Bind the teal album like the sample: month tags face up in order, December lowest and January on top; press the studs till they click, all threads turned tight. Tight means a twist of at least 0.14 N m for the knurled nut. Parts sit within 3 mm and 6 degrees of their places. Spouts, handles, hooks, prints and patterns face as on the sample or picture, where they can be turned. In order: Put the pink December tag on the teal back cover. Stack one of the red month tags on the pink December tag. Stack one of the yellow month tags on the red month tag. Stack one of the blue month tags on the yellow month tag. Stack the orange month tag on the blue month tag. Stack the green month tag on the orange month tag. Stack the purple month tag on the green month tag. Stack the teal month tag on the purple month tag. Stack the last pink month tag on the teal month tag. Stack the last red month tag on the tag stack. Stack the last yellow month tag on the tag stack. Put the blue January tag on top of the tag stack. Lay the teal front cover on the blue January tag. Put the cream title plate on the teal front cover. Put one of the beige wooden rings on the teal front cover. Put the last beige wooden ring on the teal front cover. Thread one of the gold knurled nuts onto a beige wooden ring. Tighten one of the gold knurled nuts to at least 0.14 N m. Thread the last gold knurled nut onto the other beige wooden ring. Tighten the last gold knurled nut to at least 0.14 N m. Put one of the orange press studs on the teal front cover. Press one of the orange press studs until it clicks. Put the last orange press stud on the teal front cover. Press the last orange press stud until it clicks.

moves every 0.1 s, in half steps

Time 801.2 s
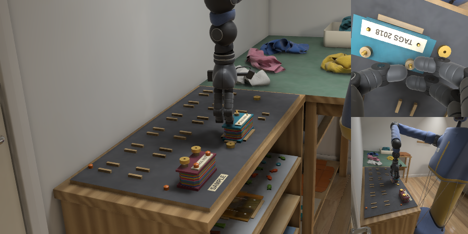C520 R530631600500600500478500402003t500485659i515515660m485506659e592506677

Rt500497500i500503500m500503500
Rt500495500i500504500m500505500
Rt500492500i500508500m500514501
Rt500494500i500504500
hold
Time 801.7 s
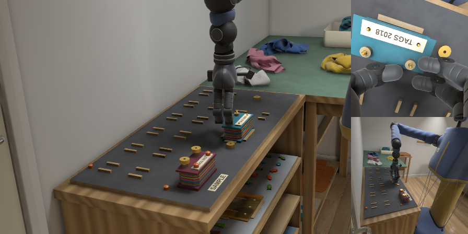C520 R530631600500600500478500402019t500478659i515522660m485517659e592506677

Rt500499500m500504501
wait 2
Rm500501500
R500492497
R501482496
R502474491500490500500
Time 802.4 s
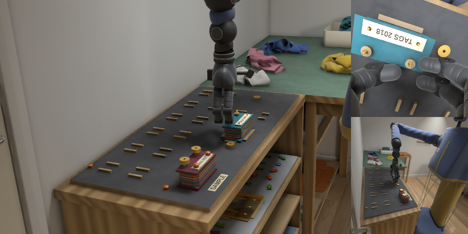C520 R530630599500600500478500402023t500477659i515522660m485521660e592505677

R501472478500468500500
R501474466500444500500e481476485
R501484456500426500500e472478481
R501492453500416500500e469484478
R503500454500414500500e469492478
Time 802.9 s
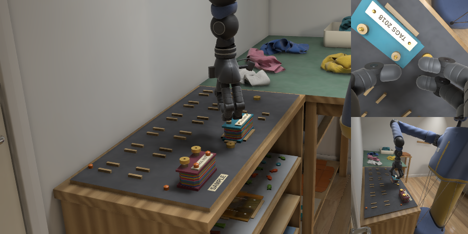C520 R531625591500600500529500404023t500477659i515522660m485522660e586499673

R500498457500414500500e472490481
R500496457500414500500e472492481
R502500458500412500500e473494482
R502512461500412500500e472498481
R502524471500414500500e475508483
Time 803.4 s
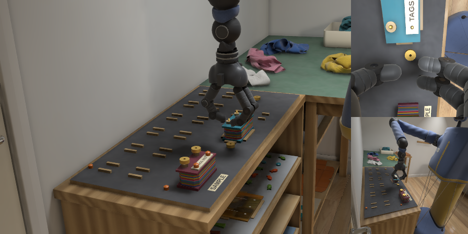C520 R531627581500600500588500453023t500477659i515522660m485522660e578497666

R501536483500414500500e482520491
R502542494498426499500e493526502
R502536497497458500500e497526500
R501526498499486502500
hold
